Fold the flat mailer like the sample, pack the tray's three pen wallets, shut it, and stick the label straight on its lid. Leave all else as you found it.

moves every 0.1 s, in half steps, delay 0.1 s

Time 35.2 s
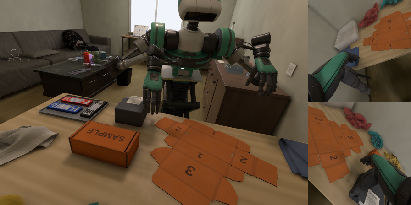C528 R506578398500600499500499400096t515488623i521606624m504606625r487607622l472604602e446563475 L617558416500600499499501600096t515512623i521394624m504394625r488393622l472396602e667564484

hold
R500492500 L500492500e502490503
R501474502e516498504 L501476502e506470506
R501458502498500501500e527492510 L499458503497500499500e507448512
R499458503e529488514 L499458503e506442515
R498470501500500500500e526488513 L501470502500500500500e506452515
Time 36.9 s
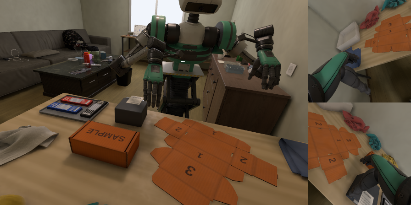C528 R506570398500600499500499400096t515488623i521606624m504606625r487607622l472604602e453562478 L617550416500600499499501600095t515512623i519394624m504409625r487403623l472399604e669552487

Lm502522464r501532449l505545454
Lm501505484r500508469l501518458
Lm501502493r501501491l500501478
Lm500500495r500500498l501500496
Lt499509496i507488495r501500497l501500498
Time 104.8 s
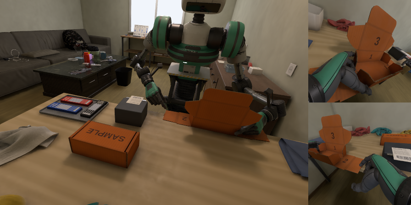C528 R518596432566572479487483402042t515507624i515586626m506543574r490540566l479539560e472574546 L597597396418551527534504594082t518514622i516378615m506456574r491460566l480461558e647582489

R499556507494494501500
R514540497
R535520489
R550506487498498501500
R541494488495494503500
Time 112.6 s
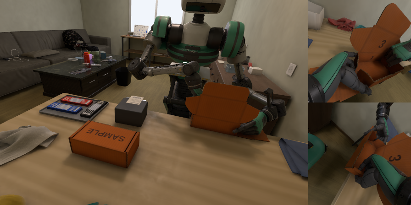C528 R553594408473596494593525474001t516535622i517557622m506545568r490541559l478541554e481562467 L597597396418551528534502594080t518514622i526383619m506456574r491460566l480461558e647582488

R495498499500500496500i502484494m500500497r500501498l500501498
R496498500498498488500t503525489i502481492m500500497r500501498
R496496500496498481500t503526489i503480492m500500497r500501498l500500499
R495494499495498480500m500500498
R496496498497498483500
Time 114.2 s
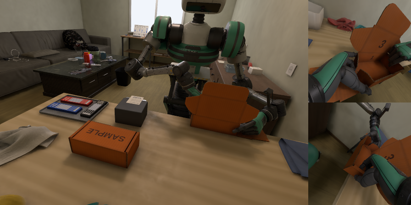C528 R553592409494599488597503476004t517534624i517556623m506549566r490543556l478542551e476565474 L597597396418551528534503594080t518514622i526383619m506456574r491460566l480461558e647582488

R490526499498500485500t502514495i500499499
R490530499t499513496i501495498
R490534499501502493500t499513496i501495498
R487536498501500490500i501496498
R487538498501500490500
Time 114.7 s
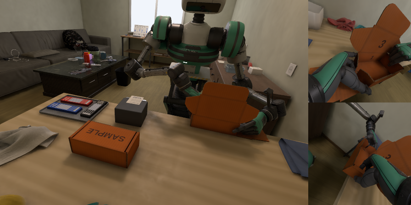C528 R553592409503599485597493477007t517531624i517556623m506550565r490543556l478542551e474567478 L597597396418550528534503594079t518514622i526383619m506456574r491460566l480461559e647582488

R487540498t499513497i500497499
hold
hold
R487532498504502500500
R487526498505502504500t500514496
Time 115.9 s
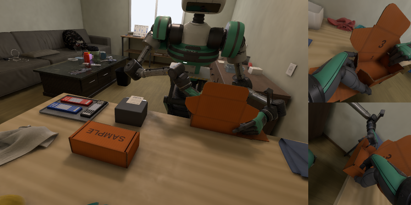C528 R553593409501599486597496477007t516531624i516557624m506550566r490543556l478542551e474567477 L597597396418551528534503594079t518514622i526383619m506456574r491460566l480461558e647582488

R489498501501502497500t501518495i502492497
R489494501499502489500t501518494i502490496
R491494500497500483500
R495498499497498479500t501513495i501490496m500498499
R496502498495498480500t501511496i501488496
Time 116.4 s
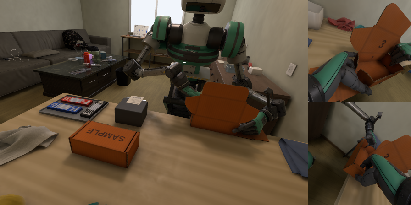C528 R552592409506599485597491477000t516537623i517557623m506548565r490543556l478542551e472568480 L597597396419551528534502594080t518514622i526383619m506456574r491460566l480461558e647582488

R496504498496498484500
R499506498499500489500t501512496m500498499
R499512498
R499518498
R499522498
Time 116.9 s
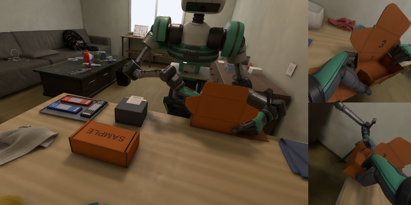C528 R552592409517597483595479478000t515537623i516556624m506547564r490543556l478542551e471570484 L597597396418551528534502594079t518514622i526383619m506456574r491460566l480461558e647582488

R497528499
R497532499502498499500
R497536499t502515495i502490496m500498500
R497538499502500499500
R497540499
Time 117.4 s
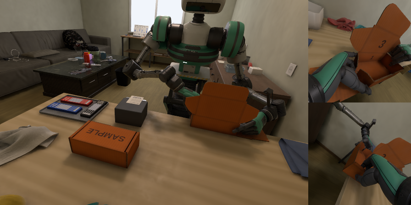C528 R552592409519596482595477479000t515537623i516556624m506548563r490543556l478542551e470570485 L597597396418550528534502594079t518514622i526383619m506456574r491460566l480461558e647582488

hold
R497536499
R497530499506500503500
R497524499
R499520498505500504500
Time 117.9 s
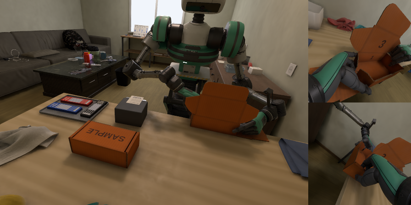C528 R551592409519596481595478479000t515537623i517556624m506548564r490543556l478542551e470570485 L597597397418550528534503594079t518514622i526383619m506456574r491460566l480461559e647582488

R499516498503500505500
L498522501
hold
hold
R501512497507502517500t501508498i501494498m500499500
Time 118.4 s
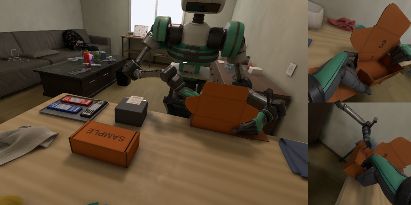C528 R551592409516597482596481479000t515537623i517556624m506547564r490543556l478542551e471570484 L597597396418551528534502594079t518514622i526383619m506456574r491460566l480461558e647582488

R504506495510504529500t500499500i500499500m500500501
R504498495508504523500i500501500m500500501
R501488497t500498500i500501500
R501472497500500500500t500498500i500502500
R502458496t500496500i500502500r500500501
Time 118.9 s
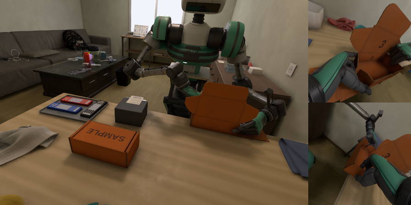C528 R551591409502599487597495476003t515535624i517559625m506547564r490543556l478542551e473567478 L597597396418551528534502594079t518514622i526383619m506456574r491460566l480461558e647582488

R507452496499500498500t500490500i499510500m500500502r500499502l500500502
R516454496t500485501i499516501m500499504r500498506l500499503
R529468495498500501500t500487501i499513501m500496506r500499504
R545484495496500505500m500497505r500499503l501498505
R555502492492500507500t500496500i499502500m500499504r500498504l501499503
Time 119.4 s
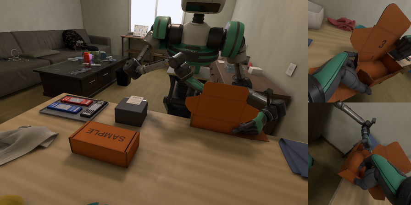C528 R554581409503599485597494476023t515522624i516573625m506546568r490541560l478541554e474564474 L597597396418551528534502594079t518514622i526383619m506456574r491460566l480461558e647582488

R560514489490500510500m500500504l500500503
R551528485490502510500i500501500l500500502
R539542484489502509500r500500502
R523556487491500505500r500501502l501499502
R513562490495500503500
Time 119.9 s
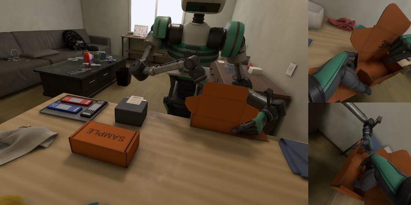C528 R567585406495597478597499476027t515518624i515576626m506544574r490539564l478540558e483565469 L597597396418551528534502594079t518514622i526383619m506456574r491460566l480461558e647582488

R503562494497500502500
R502554496
R501544497
R501532497 L498518501
R499526498 L503512501
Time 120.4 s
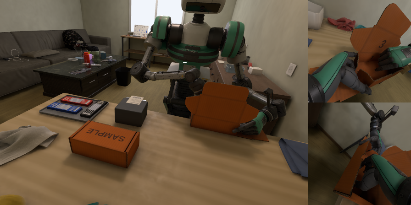C528 R568597405494596474597500476027t515518624i515576625m506544574r490540566l479539559e484568472 L597597396418551528534502594079t518514622i526383619m506456574r491460566l480461558e647582488

R496528498 L508504498508498507500
Ri500502500 L522494490506494506500
Ri500503500 L538486485503490501500
L559482482497486495500i501502501
Ri500503501 L572486484493486488500
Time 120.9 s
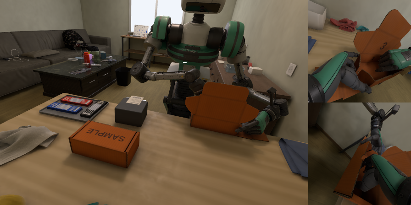C528 R569598405494596474597499476027t514517624i515574625m506544574r490540566l479539559e484568472 L599596396417549528532501595076t519511623i526384620m506456574r490460566l479461559e648581488

Rt502502501i500504501 L586492497493492483500
L577496507496500484500
Ri500505501 L545500507
hold
Ri501505501
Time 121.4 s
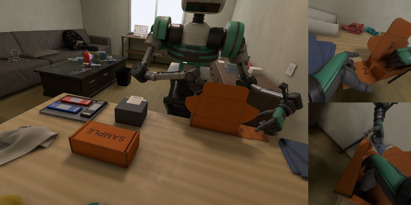C528 R569598405493596474597500476027t514517624i515574625m506544574r490540566l479539559e484568472 L618593395422559519526503596073t519509624i527386621m506456574r490460566l478461559e654577491

R500502496500500500500t503502500 L500502496
Ri501506501
hold
Rt500499500i500501500
Rt499499500
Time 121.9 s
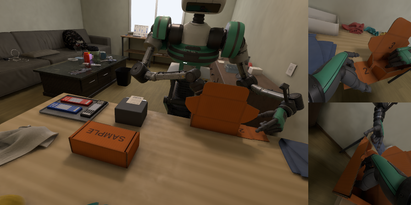C528 R569597404493596474597500476027t517519625i516577626m506544574r490540566l479539560e484568472 L618593395422559520527503596073t519509624i527386621m506456574r490460566l478461559e654577491

Ri499500500 L501500502
R498514504503500501500t498498500 L529502515497502495500
R496528505504500500500 L568502535490508487500
R493532504 L570500534490508487500
Ri501499500 L537500516
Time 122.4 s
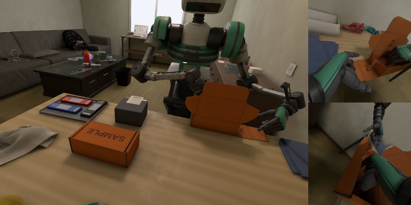C528 R569598405494596474597499476027t514518624i514577625m506544574r490540566l479539559e484568472 L624593398425563520529505596073t519509624i527386621m506456574r490460566l478461559e656576493

hold
Rt502498501i502498500
Rt503498501 L500502496
Rt503497501
Rt504497501i503497500 Lt496497500i496503501l501499501
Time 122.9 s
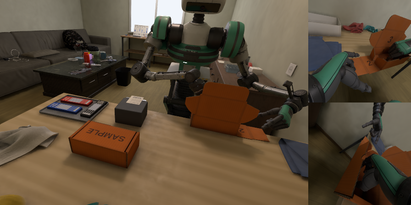C528 R569598405494596474597499475027t513519624i514578625m506544574r490540566l479539559e484569472 L629593400427565520531506595073t519509624i527386621m506456574r490460566l478461559e658575494

R493528499 L531506498490502494500t496491501i488515505
R493524499t503500501 L572514501475506489500t497486500i489519504
R494524501t502505500i502493500m500500499r500500499l500500499 L578532504473508490500t499487500i493520503
Rt502510499i502488499m500500497r500500497l500500497 L552552507479510496500t499495500i498515501
Rt502513498i502485498l501500497 L520556507488510500500t500497500i500505500
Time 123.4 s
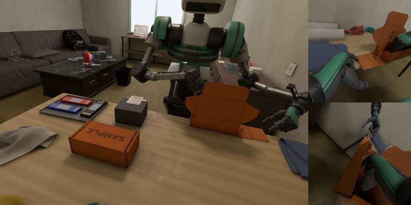C528 R569598405494596474597500475027t514519624i514578625m506544574r490540566l479539559e484568472 L641597401431571513535517592048t516495624i515407625m506456574r490460566l479461560e658574494

Rt502512498i502486498m500500497r500500497 L499548507i500505500
Rt503508499i502489499m500500497r500500497l501501497 L477530508
Rt502501500i501494500m500500497 L458516510t500499500
Rt502498501i501496500m500500497r500500497 L455504510497502499500
Rt502496501i501498500m500500497r499501498l500501498 L467496503496506500500
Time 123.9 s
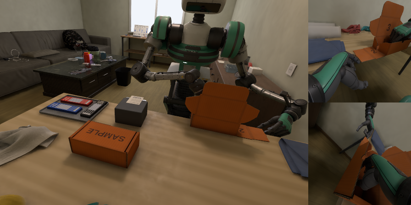C528 R569598405495596474597498476018t513526623i514574625m506544569r491540561l479540555e484569472 L637606404432572513538521590043t515493624i515414625m506456574r490460566l479461560e655577496

Ri501499500m500500499l499501500 L482486496489512501500
Rt502495501m500500501r499501501l500500501 L490476490483518503500
Ri501500500m500500502l500499502 L496468484479522503500
Rm500500503r500500503l501499502 L496462481477526504500
Rt502494501i501501501l500499502 L492458482475526505500i500499500
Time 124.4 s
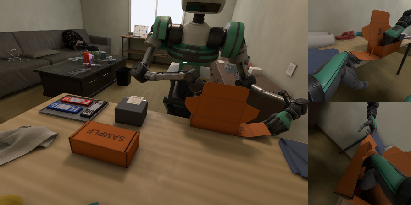C528 R569598405495596474597499476019t513525623i514574624m506544568r490541561l479540555e484569472 L634601402432572512549533581043t515493624i515415625m506456574r490460566l479461560e654577494

Rm500500503r500500502 L488456484475526505500
Rl500500502 L482460485475526505500
Rr500500501 L480464486474526503500
Rm500500501r500500501 L479470487474526503500
Rm500500501 L480474489474526503500i501498500
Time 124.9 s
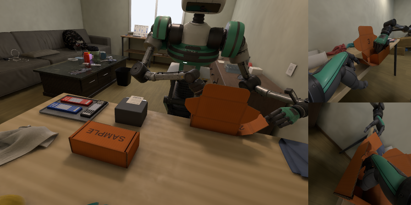C528 R569598405495596474597498476019t513525623i514573625m506544571r490541563l478540558e484569473 L630591399432572512564551558043t515493624i515415625m506456574r490460566l479461560e655576484

Rr500500501 L480478489473526501500
L481480488474526499500
Rm500500501 L481480488474526499500
L480480489475526496500i500499500
L477482488475526496500e510484469
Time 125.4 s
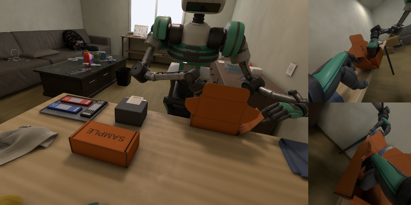C528 R569598405495596474597498476019t513525623i514573625m506543572r490541564l478540558e484569473 L625585396434575510574561528043t515493624i516414626m506456574r490460566l479461560e655575475

L475482489474528494500e520476470
L475484489475528496500i499498500e524472473
L473484490475528496500e521472472
L472486491476528498500e511478471
L471486494478526498500i500499499e506480471
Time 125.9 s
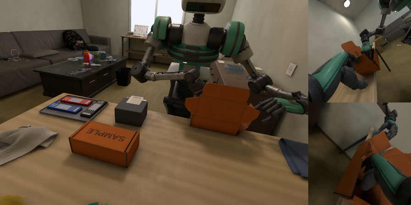C528 R569598405495596474597498476019t513525623i514573625m506543573r490541564l478540558e484569473 L619581394440579508579561495043t515493624i515413626m506456574r490460566l479461560e659569467

L469488494481522499500e508482477
L468490495486518499500e505486481
L465494499490512503500e496498489
L463496503497506506500
L456502507500502512500
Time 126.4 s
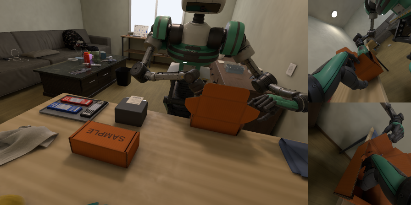C528 R569598405495596474597498476019t513525623i514573625m506543573r490541564l478540558e484569473 L611578394440580506576559474043t515493624i515414625m506456574r490460566l479461560e660566461

L449510511503502514500i500499501
L449516511504502516500
L452522509503502514500
L460524511499500507500
L469524515499498498500i500498500
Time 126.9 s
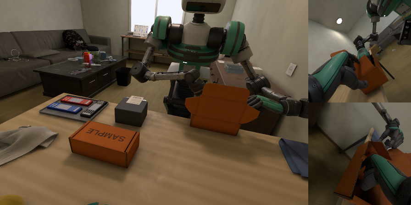C528 R569598405495596474597498476019t513525623i514573625m506543573r490541564l478540558e484569473 L599581397432572509569568474043t515493624i515414626m506456574r490460566l479461560e654571463

L480516514
L491508505498500497500
L497502499499500498500
hold
Li500501500
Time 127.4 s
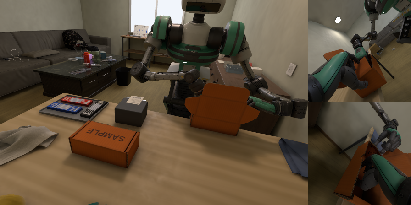C528 R569598405495596474597498476019t513525623i514573625m506543573r490541564l478540558e484569473 L595583399433574508570566474044t515493624i515412626m506456574r490460566l479461560e653573466

L501502497
Li500500499
L498508497499500489500t500494500i500505500
L494516497494498473500t500489500i500511500
L492520498491496464500t500489500i500514500
L495520499490494462500t500490500i501512500
L496518498490494462500t500501500i501506500
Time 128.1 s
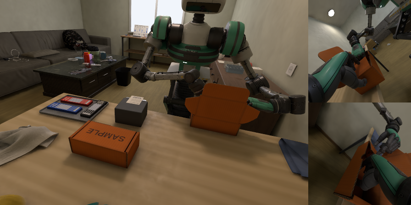C528 R569598405495596474597498476019t513525623i514573625m506543573r490541564l478540558e484569473 L595586399444583504579554473032t515485625i514419625m506456574r490460566l479461560e656571466

L496518498492496461500t500497499i501505499m500500499r500500499l500500499
L496516498492496461500t501494499i501507499m500500498r500500498l500500498
L498514497490496462500t500493499i500507499
L498514497490494462500t500494500i500506500m500500498r500500498l500500498
L498512497493496472500t500496500i500506500
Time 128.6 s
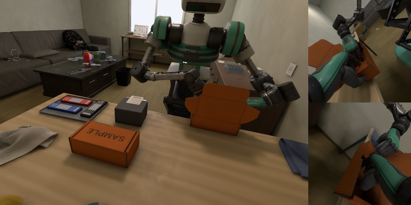C528 R569598405495596474597498476019t513525623i514574625m506543573r490541564l478540558e484569473 L595590398475597494594523473022t515478624i516427625m506456572r490460565l479460558e661567465

Lt500496500i500506500
Lt500495499i500506499
R501502497500500500500 L501502497t500495499i500506499
Lt500495499
Lt500494499i500506499m500500499r500499499
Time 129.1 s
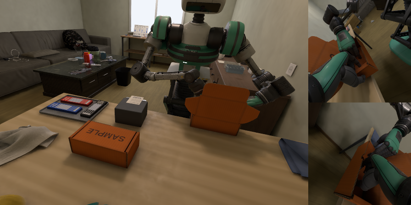C528 R569598405495596473597498476020t513523623i514574625m506543573r490541564l478540558e484569473 L596591398487599491596510474016t515475624i515431625m506456571r490460563l479460557e662565463

Lt500493499i501507499l500500499
Rt501497501 Lt500492499i501509499m500500499
Lt500491498i501510498m500500499r500500499
R497504499 L497502499499500498500t500489498i501511498m500500498r500500498l500500499
R496510500503500501500 L494504501497498486500t501487497i501511497m500500497r500500497l500499498
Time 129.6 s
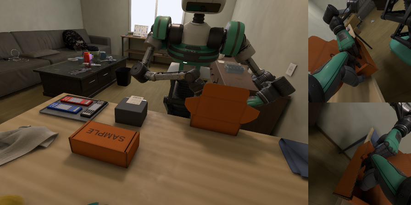C528 R569598405495596473597498476023t514521624i515575625m506543573r490541564l478540558e484569473 L596591398487599491596510474012t515473624i516435625m506456570r490459562l478460556e662565463

R491518500504500502500 L493508504494496473500t501489498i501508498m500500497l501499498
R491520500 L491510505492496470500t500493498i500503499m500500497r500500497l501499498
R491522500504502502500 L490512503493496472500t501496499i500499500m500500497l500499498
L492512502495498475500t502497500i500497501m500499499r499499498
L495512499497498479500t502498500i499496501m500499501r499499500
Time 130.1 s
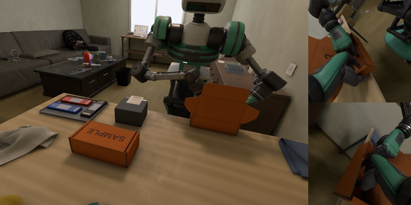C528 R569598405495596474597499476023t513522624i514576625m506544573r490541564l478540558e484568472 L595593398506599485597490477009t514472624i516439624m506456565r490459559l479459553e662563461

Lm500500503r500499502l501501501
L497504499t501498500i499498501m500500503r500500503l501501502
Lt501498500m500501503r500501503l501501503
Lt501498500m500500503r500501503l500501503
Lm500500503
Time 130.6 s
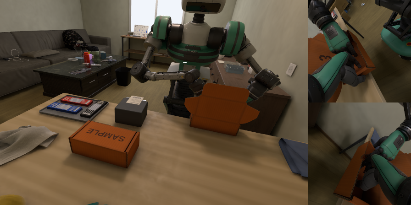C528 R569598405495596474597499476023t513522624i514576625m506544573r490541564l478540558e484569472 L595594398515597484596481478015t515475625i515433626m506456568r490459561l479460555e662562459

L502502496498500497500t501490498i501507498r500500502
L507502496497498490500t502480494i503517495m500499500r500500499
L509502495498498488500t503470489i505527489m500500497r500500497l501499498
L509502495
L510502497500500496500t503472489i505528488m500500497r500500497l501499498
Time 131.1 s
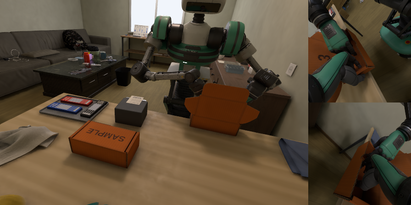C528 R569598405495596474597499476023t513522624i514576625m506544573r490541564l478540558e484569472 L596594398520596482595476479009t515470624i516435625m507456569r490459562l479460556e662562458

L508502498m500500497r500499497l500500498
L506500499501500502500t502475489i503520491m500500497l500500498
L505496497503500510500t503474488i503517493m500500497r500499498l500500498
L505494497505502518500r500499498l500499498
L506494499505502520500
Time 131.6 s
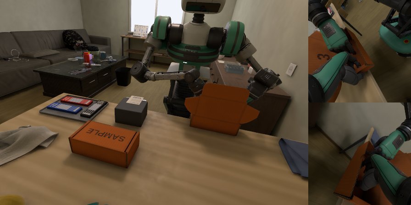C528 R569598405495596474597498476023t513522624i514576625m506544573r490541564l478540558e484569472 L597594398521596482595476479000t516465623i518446622m506454566r490459558l479460553e662561458

L504496500503502517500i500519491m500501499r499499499
hold
L502496499502500503500
hold
Lt505472488i504521490
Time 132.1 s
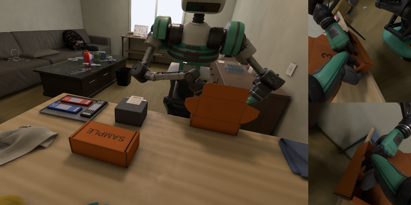C528 R569598405495596474597498476023t513522624i514576625m506544573r490541564l478540558e484569472 L597593398510598485596487477000t515464623i517445623m506454563r490457556l478459551e663562460

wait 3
L501498497
L501496497
L500494496
hold
hold
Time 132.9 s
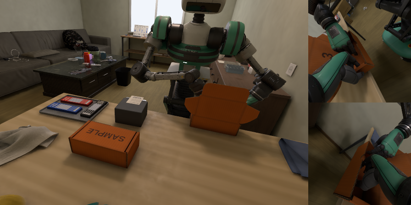C528 R569598405495596474597498476023t513522624i514576625m506544573r490541564l478540558e484569472 L597593398510598485597487477000t516463623i516445624m506454563r490457556l478459551e663562460

hold
L503492498503502514500
L507490496507502528500t505477490i504519492m500501500r500499499
L508490498508504534500t504479491i503516493
L507492496508504534500t504481493i503515494
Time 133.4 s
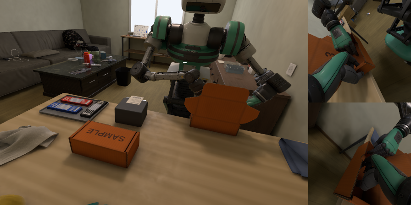C528 R569598405495596474597498476023t513522624i514576625m506544573r490541564l478540558e484569472 L598593397498599488597499476000t516463623i516444624m506454563r490457556l478459551e663562462

L505498497506504531500t503483493i503514494
L505502497506502527500t502484494
L503508498t502485494i502513494
R493522499 L502514499503500505500
L502520499t502486495i501512495
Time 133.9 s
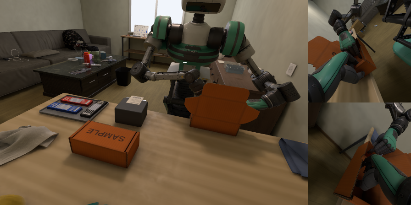C528 R569598405495596474597499476023t513522624i514576625m506544573r490541564l478540558e484568472 L598593397477597492594520474000t517463623i518444625m506454563r490457556l478459551e662566466

L502524499
L503528498503500501500
L504532500504502502500t500487495i502513494
L504534500i502513495
hold
